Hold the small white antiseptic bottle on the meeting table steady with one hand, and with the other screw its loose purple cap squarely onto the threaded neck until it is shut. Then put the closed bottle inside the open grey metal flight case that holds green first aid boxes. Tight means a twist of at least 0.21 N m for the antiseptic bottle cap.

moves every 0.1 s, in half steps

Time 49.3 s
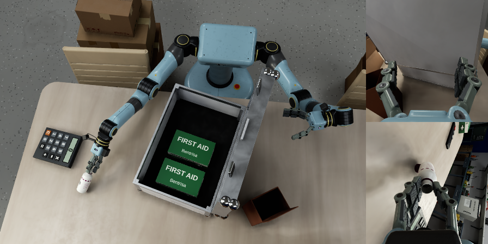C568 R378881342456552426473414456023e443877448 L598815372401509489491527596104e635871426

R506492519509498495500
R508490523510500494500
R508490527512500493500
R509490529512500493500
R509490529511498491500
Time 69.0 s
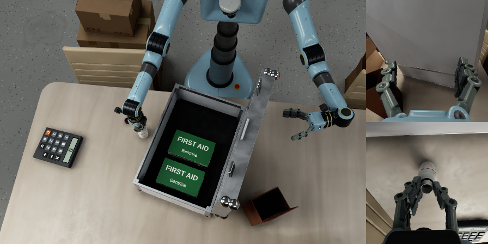C568 R436874394502600502466502406023e462809468 L598815372401509489491527596104e637818456

hold
R499498503
hold
R499498503500500500532
hold
hold
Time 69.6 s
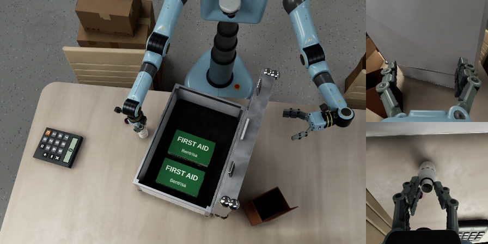C568 R436874395502600502466502406036e462810468 L598815372401509489491527596104e637818456

R500500500
hold
hold
hold
R501482502
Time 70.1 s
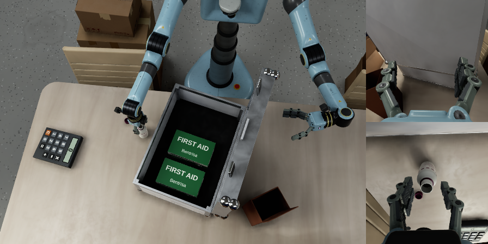C568 R436874395502600502466502406055e462809468 L598815372401509489491527596104e637818456

R500458504
R480442509499514503500
R449444515497532511500
R416454522492550518500
R395464529489562522500
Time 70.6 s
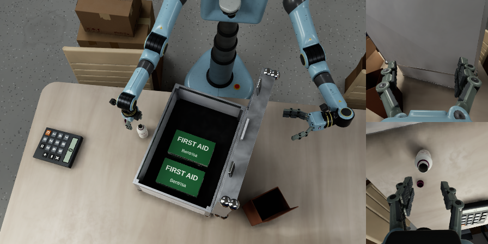C568 R427863397495600499448497414055e458814471 L598815372401509489491527596104e637818456

R389470535486572524500
R389468539482576526500
R396468543477578529500
R403468543473578529500
R417476540469578527500
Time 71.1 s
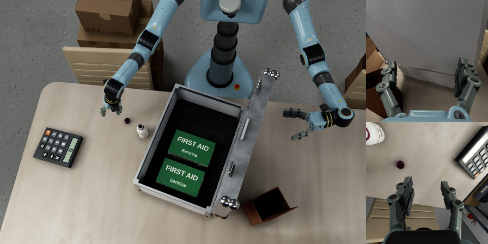C568 R400855407470595493411469466055e448822481 L598815372401509489491527596104e637818456

R433482536465576527500
R457498529459574525500
R480514522452572525500
R508538514446568519500
R535562505441562513500
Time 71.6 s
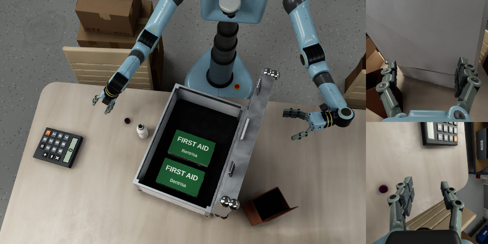C568 R391856413444582487421453539055e447835492 L598815372401509489491527596104e637818456

R557580500440554504500
R571586499443546497500
R576586501449538492500
R579586506455532489500
R574576509461526488500
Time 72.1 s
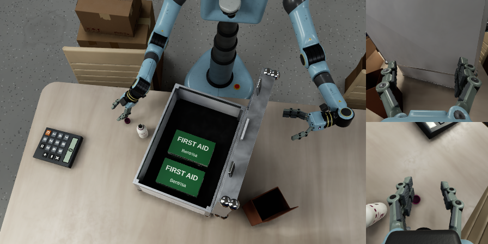C568 R408877414438574474445483582055e459854504 L598815372401509489491527596104e637818456

R562560509468522488500
R541538507479514491500
hold
hold
R498500501
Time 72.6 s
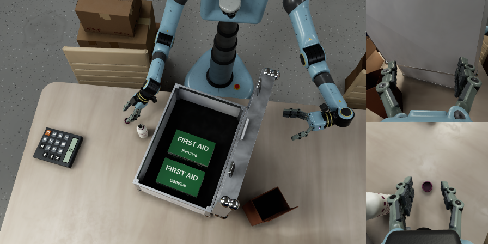C568 R417886415439573468454500589055e465859510 L598815372401509489491527596104e637818456

hold
hold
R498496501500500500493
R481486499499502503500
R463474500497504506500
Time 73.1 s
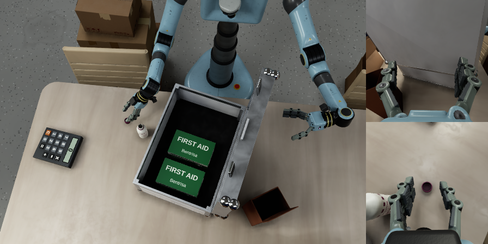C568 R417886415439573469454499589051e464859509 L598815372401509489491527596104e637818456

R450466501496506509500
R447464500496506509500
R445462501498506508500
R446464503498506508500
R446470503496506509500
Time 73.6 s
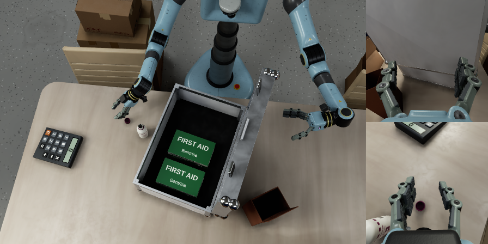C568 R404877415433568470458498591048e457855508 L598815372401509489491527596104e637818456

R452482500496504509500
R477512497499502503500
R509538495502498499500
R529552495502496495500
R537552497502494495500
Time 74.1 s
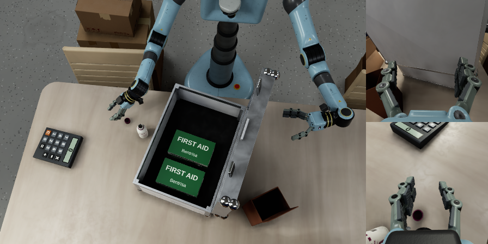C568 R398879414430565470460498591048e457855508 L598815372401509489491527596104e637818456

R540550498501494493500
R542548497502494492500
R542548497502496492500
R541546500502496492500
R539544501501496493500
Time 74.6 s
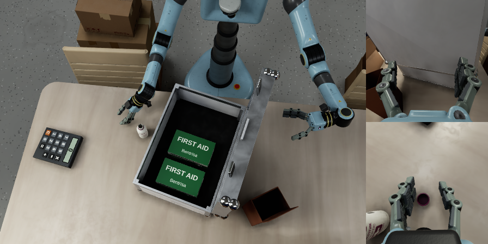C568 R410893413436570469455499589048e463858509 L598815372401509489491527596104e637818456

R535536501502496495500
R523524501
R510508501501498497500
hold
hold
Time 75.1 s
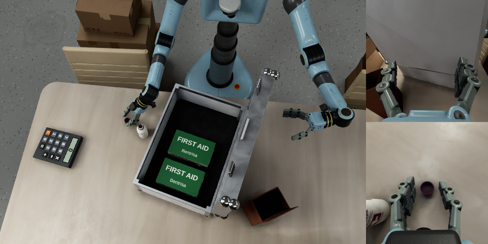C568 R414898413439572468453500588048e466859510 L598815372401509489491527596104e637818456

hold
R500500500500500500475
hold
hold
hold
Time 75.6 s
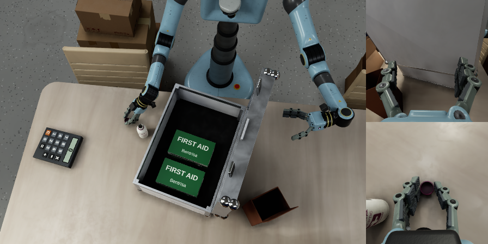C568 R414899413439573468453500588029e466859509 L598815372401509489491527596104e637818456

hold
hold
R500490500504494503500
R500476500514484508500
R502470499528468517500
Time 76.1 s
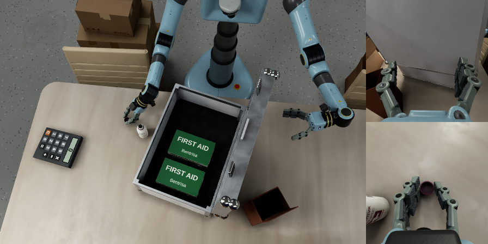C568 R415896413439572468447493585029e465859509 L598815372401509489491527596104e637818456

R504474495544450526500
R506484494554436531500
R506488494560432533500
R505492497560430533500
R506492499560430533500
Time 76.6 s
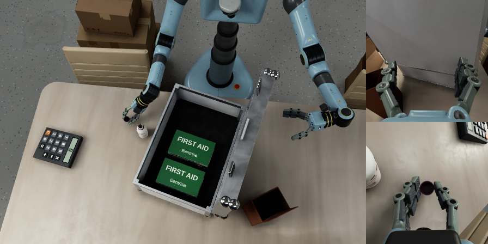C568 R416892412438572468422446530029e466859508 L598815372401509489491527596104e637818456

R507496501560430533500
R507496501560430533500
R505498502561430535500
R504500503561430535500
R505504504561430535500
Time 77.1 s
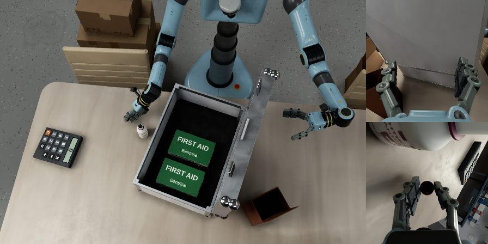C568 R417892412437571468447431452029e467859508 L598815372401509489491527596104e637818456

R505504504560432533500
R503504505560432533500
R501506506561430535500
R500508509561430535500
R499508510561432535500
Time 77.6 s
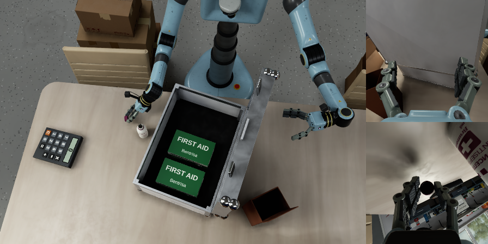C568 R418894414437570467508464407029e468861510 L598815372401509489491527596104e637818456

R498506508557436532500
R497508506551444529500
R498512505537458521500
R500520504520478512500
R501520502509492504500
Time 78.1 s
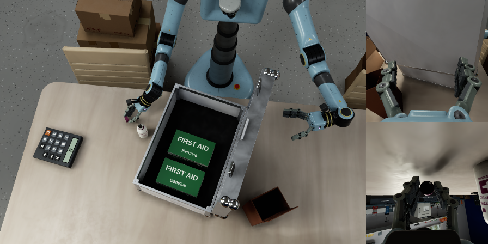C568 R417897415436569467545499411029e468861512 L598815372401509489491527596104e637818456

R501512502503498501500
hold
hold
R500498500
R500498500500500500510
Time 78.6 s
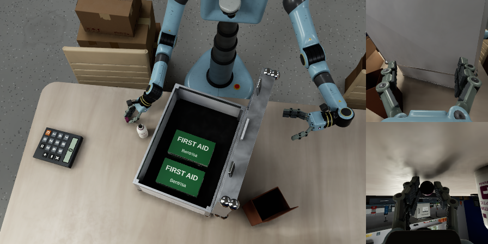C568 R418898415436570467546500411029e469862512 L598815372401509489491527596104e637818456

R500498500500500500507
hold
R500500500
hold
hold
hold
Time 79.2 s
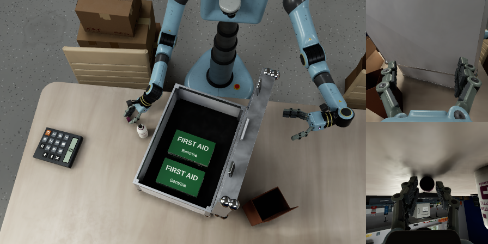C568 R417898415436570467546500411036e469861512 L598815372401509489491527596104e637818456

R500496500504498491508
R497494499510498481500
R495494498516498471500
R495500498519500464500
R495502498521500460500
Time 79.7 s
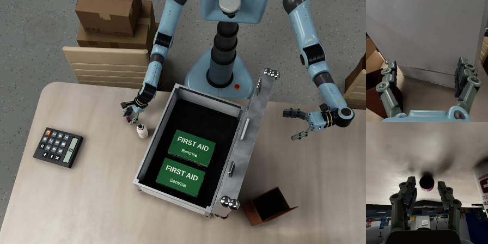C568 R417898415450583473547500412044e462857507 L598815372401509489491527596104e637818456

R496502497521500460500
R497502499521498460500
R497500499521498460500
R497500499521498460500
R495500498521500463500
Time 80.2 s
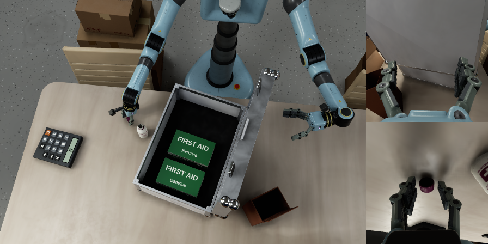C568 R416899414482598490548500412044e454843494 L598815372401509489491527596104e637818456

R497500499517500470500
R498498501512500477500
R501498502507500487500
hold
R500500500
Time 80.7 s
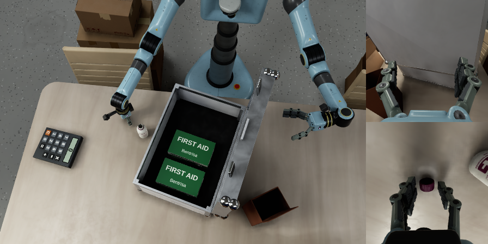C568 R416899414500600500548500412044e451831484 L598815372401509489491527596104e637818456

R500500500500500500500
hold
hold
R500498500500500500480
hold
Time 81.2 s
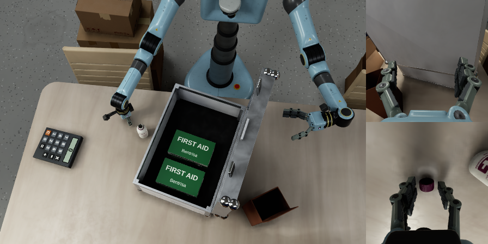C568 R416899414500600500548500412044e451830484 L598815372401509489491527596104e637818456

hold
hold
hold
hold
R498496501497500506500
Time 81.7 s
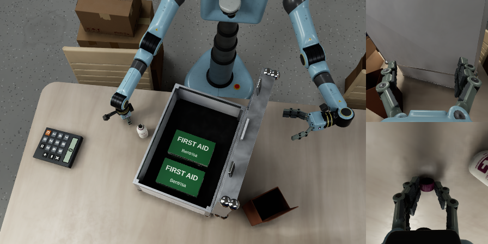C568 R416899414500600500548500412029e451830484 L598815372401509489491527596104e637818456

R498490501492500514500
R501488502486500524500
R501490502482500533500
R501494502479500540500
R498496501477500541500
